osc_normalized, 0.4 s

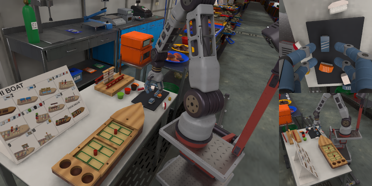R 166 -375 912, 1 1 -100, 26 -97 0, 37, tips 18 -27 146, 18 27 147, -18 27 147, -18 -27 147. Base. Camera 956 265 1507, -62 -59 -52, -73 68 10

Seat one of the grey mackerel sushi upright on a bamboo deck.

[-0.009, 0.005, -0.231, -0.009, 0.016, 0.000, 0.42, 0.000, 0.000, 0.000, 0.000, 0.000, 0.000, 0.000, 0.000, 0.000, 0.000, 0.000, 0.000, 0.000, 0.000, 0.000]
